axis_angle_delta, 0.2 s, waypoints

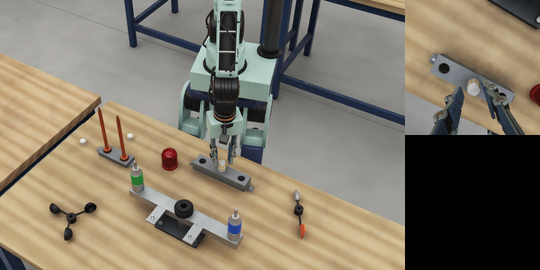R 345 69 86, 0 0 -100, 46 -89 0, 37. Base. Camera 1316 259 1173, -68 -18 -71, -25 97 0

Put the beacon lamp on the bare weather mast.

position: 0.0 0.0 -1.7; rotation: 0.24 -0.95 -0.19 0.2
base: 0.0 0.0 0.0
